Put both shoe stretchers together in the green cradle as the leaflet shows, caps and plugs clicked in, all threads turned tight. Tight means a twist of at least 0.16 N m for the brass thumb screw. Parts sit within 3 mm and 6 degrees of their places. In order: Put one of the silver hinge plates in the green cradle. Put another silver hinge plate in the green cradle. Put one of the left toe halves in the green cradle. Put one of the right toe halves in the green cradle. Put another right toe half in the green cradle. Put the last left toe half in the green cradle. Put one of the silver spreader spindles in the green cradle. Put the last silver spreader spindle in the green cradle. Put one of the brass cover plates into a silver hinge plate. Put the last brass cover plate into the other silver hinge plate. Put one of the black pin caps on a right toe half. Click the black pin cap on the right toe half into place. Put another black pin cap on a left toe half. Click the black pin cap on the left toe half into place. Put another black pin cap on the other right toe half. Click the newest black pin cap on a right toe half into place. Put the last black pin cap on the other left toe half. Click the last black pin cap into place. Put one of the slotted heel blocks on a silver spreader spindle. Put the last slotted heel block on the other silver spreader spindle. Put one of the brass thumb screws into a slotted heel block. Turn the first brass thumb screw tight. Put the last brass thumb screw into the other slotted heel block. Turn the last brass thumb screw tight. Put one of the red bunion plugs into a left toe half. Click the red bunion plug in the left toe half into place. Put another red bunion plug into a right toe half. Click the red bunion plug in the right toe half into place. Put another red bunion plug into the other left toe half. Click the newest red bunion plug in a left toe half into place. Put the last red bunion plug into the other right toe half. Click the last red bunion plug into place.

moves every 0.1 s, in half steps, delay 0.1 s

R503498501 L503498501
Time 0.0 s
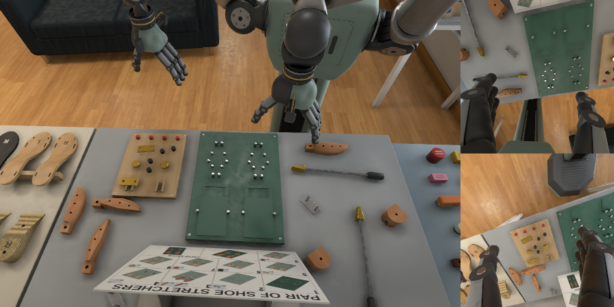C556 R443631411501600501595500469126t500425645i523574647m500574647r477574647e455552486 L529626354500600500405499531126t500576645i523426647m500426647r477426647e602550383

R503496501 L503496501
R503488501e499490496 L503488501e497492499
R503478503e499478496 L503478503e499480498
R503468503e499468496 L503470503e499470498
R503460503e499462496 L503462503e497464499
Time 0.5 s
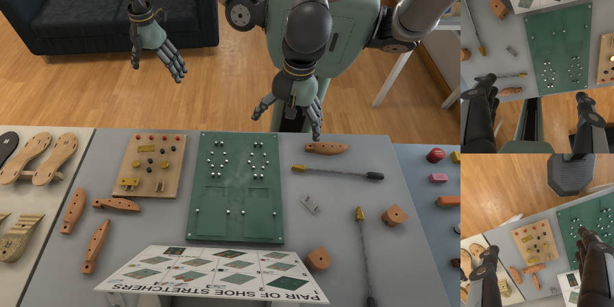C556 R443627411501600501595499469126t500425645i523574647m500574647r477574647e455547486 L529622354500600500405499531126t500576645i523426647m500426647r477426647e602545383

R503452501e500458496 L503452501e496458501
R503444501e505454496 L503446501e494456507
R503448501e505454496 L503450501e495458504
R503458503e500458496 L505458502e496462500
R503460501e499460496 L505460502e497462499
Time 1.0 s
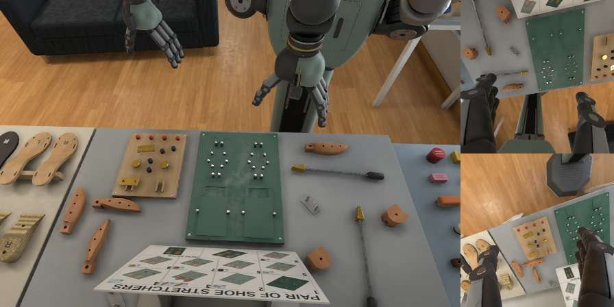C556 R443614411501600501595499469126t500425645i523574647m500574647r477574647e455535486 L529609354500600500405499531126t500576645i523426647m500426647r477426647e602533384

R503456501e499458496 L503458501e496460500
R503456501e499458496 L503458501e496460500
R505456502e499458496 L503456503e496460500
R505460502e499460496 L503458503e497462499
R503456501e500458496 L503458503e496460500
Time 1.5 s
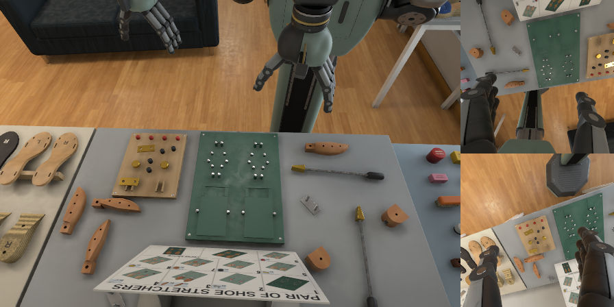C556 R443602411501600501595499469126t500425645i523574647m500574647r477574647e455524486 L529597354500600500405499531126t500576645i523426647m500426647r477426647e601522384

R503458501e499460496 L503460501e497462499
R503458501e499460496 L503458501e497460499
R503458503e499458496 L503458501e497460499
R503456503e500458496 L503458503e497460499
R503458503e499460496 L505458502e497460499
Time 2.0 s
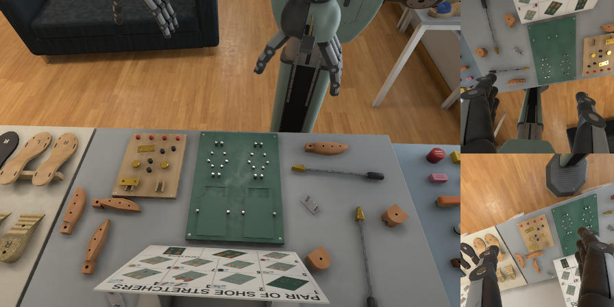C556 R443591411501600501595499469126t500425645i523574647m500574647r477574647e455513486 L528586354500600500405499531126t500576645i523426647m500426647r477426647e601510384

R503456501e500458496 L505456502e496460501
R503458501e499460496 L503460503e496462500
R503460501e499460496 L503462501e497462497
R503460503e499460496 L503460501e497462499
R505458502e499458496 L503458501e497460499
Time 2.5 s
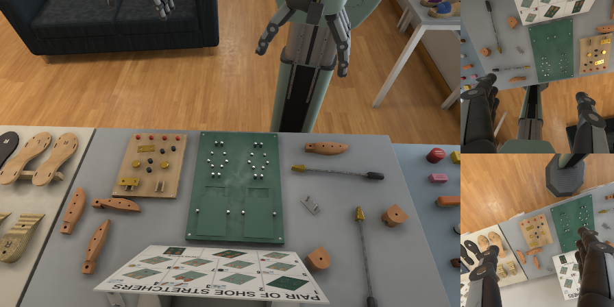C556 R443580411501600501595499469126t500425645i523574647m500574647r477574647e455501486 L528575354500600500405499531126t500576645i523426647m500426647r477426647e602499384

R505462502e496462495 L503462503e497462497
R503468501e491464495 L505470502e499466492
R503478501e494474496 L505478502e500476494
L503490501
hold
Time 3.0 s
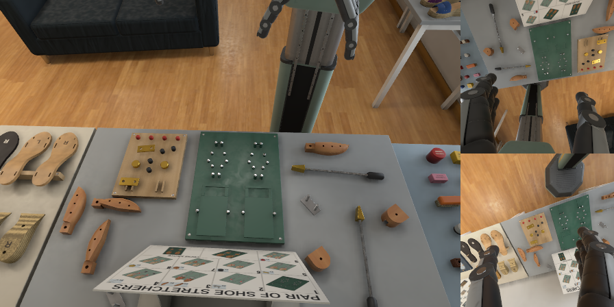C556 R443574411501600501595499469126t500425645i523574647m500574647r477574647e454494486 L529569354500600501405499531126t500576645i523426647m500426647r477426647e602492382

R503496503
R503494503
hold
hold
B503498502
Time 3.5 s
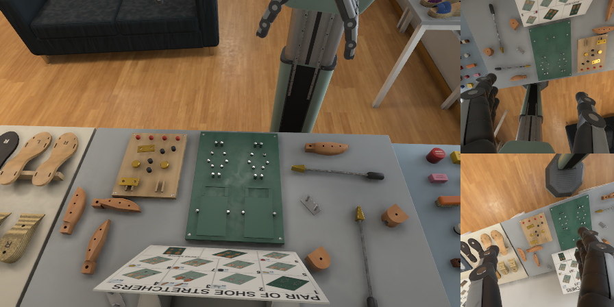C556 R443573411501600501595499469126t500425645i523574647m500574647r477574647e455494486 L529569354500600500405499531126t500576645i523426647m500426647r477426647e602492383

B510494506
B520488512
B530483518
B538478522
B544475526
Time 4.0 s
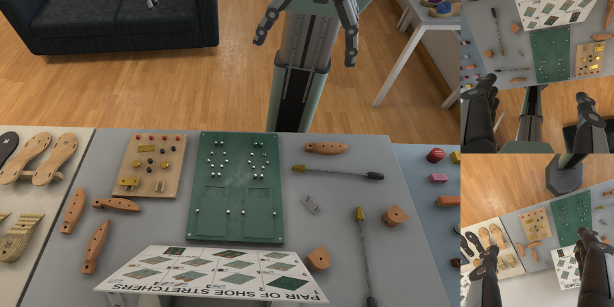C556 R436573396501600501597500474126t500425645i523574647m500574647r477574647e443494470 L525568343499600500403499526126t500576645i523426647m500426647r477426647e595492375

L499500496 B548473529
B550471530
B553470532
B551471531
B549473529
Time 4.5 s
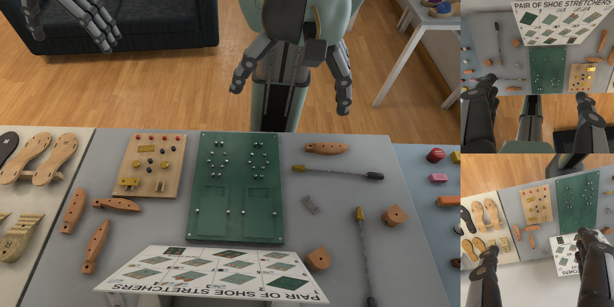C556 R422573357501600501599499486126t500425645i523574647m500574647r477574647e421494433 L516568315500600500401500514126t500576645i523426647m500426647r477426647e583492356

B545475527
B539478523
B531482518
B523487514
B513492509
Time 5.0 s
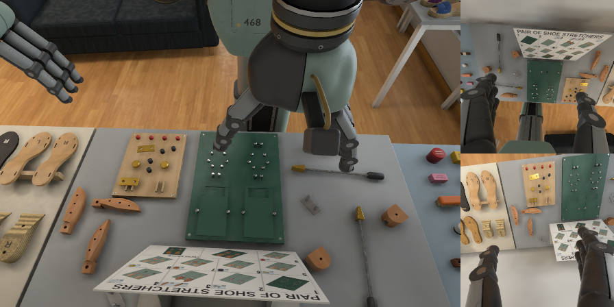C556 R415574329501600501600499494126t500425645i523574647m500574647r477574647e408494406 L512569295500600501400500506126t500576645i523426647m500426647r477426647e577491342

hold
hold
hold
hold
hold
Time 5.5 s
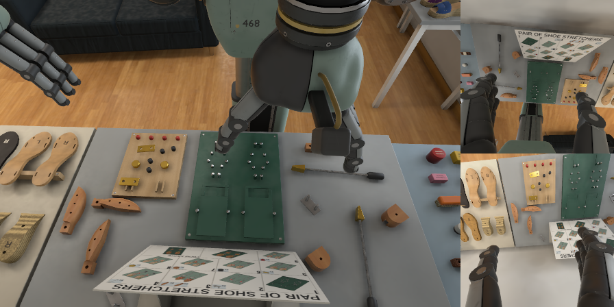C556 R415573329500600501600500495126t500425645i523574647m500574647r477574647e407494404 L513568296499600500400499506126t500576645i523426647m500426647r477426647e576491341

hold
hold
R505496505
hold
hold
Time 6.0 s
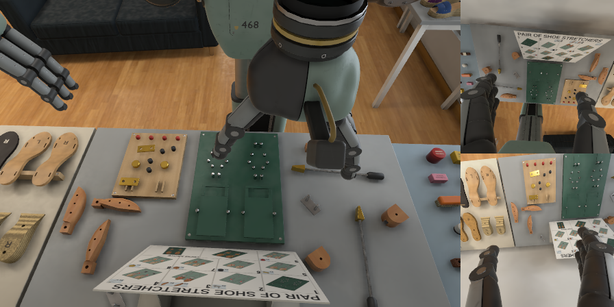C556 R415573328501600501600499494126t500425645i523574647m500574647r477574647e407494404 L512568295500600500400500506126t500576645i523426647m500426647r477426647e576492341

hold
R498500500
R492500503498502500500
R487500508498506498500
R481502512496508499500
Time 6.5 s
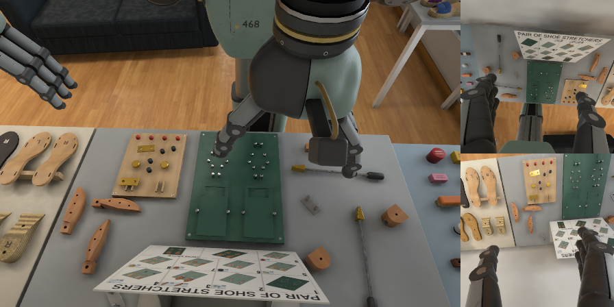C556 R413574329501600500600499493126t500425645i523574647m500574647r477574647e406495405 L512569294500600501400499506126t500576645i523426647m500426647r477426647e576492341

R476504515496508499500
R470504518494510497500
R464508519494512497500e483520528
R462514521494514497500e483522528 L502500502
R461520523493514495500e478530531
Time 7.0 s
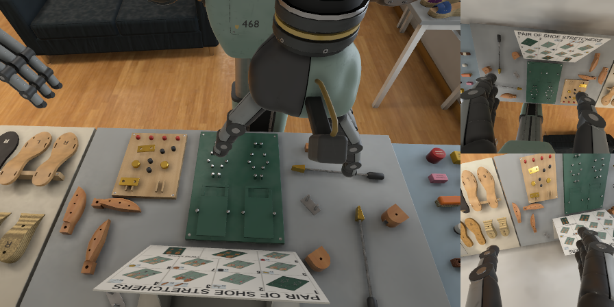C556 R404576333504600494598495482126t500425645i523574647m500574647r477574647e401500413 L512568295499600500400499506126t500576645i523426647m500426647r477426647e576492341

R459526525493514495500
R459532527493514493500
R463538527495514493500
R467546526495514491500e467556528
R473554524495514491500e465566526
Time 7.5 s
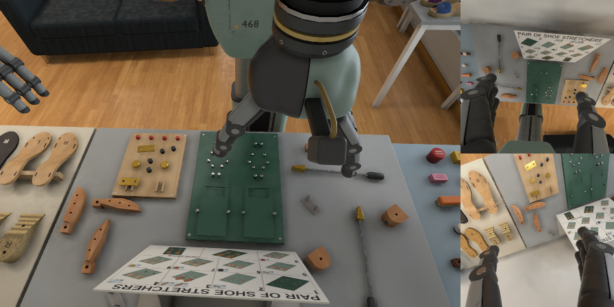C556 R393586339511599487594485470126t500425645i523574647m500574647r477574647e394513423 L512568295499600500400499506126t500576645i523426647m500426647r477426647e576492341

R478560521497512490500e468566520
R486564516499508490500e469566512
R495568511499506490500e468570506
R505570505499504490500e472570499
R514572500501502492500e473570493
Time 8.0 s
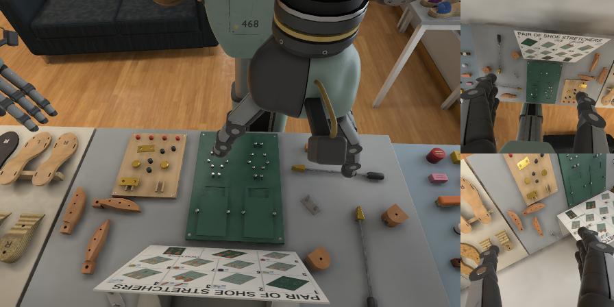C556 R389605342521596484590475463126t500425645i523574647m500574647r477574647e386532427 L512568295499600500400499506126t500576645i523426647m500426647r477426647e576492341

R520572496501498492500e474572485
R525568491501496494500e477570477
R531566486501494496500e480566470
R536562483504490498500e481558462
R538556479504488500500e484548454
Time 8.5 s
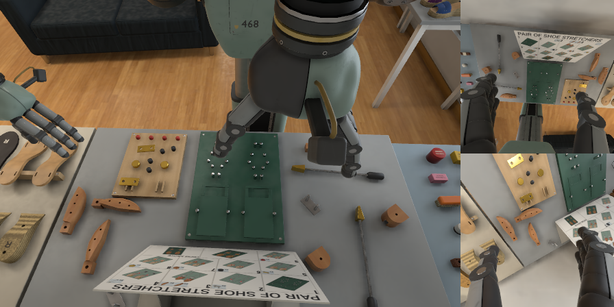C556 R396624338527595487590470467126t500425645i523574647m500574647r477574647e380550421 L512568295500600500400499506126t500576645i523426647m500426647r477426647e576492341

R538550477502488502500e488544453
R536544479502486504500e490538453
R534536480503484506500e490528449
R532532480503484508500e495522444
R526526479503484510500e495514446
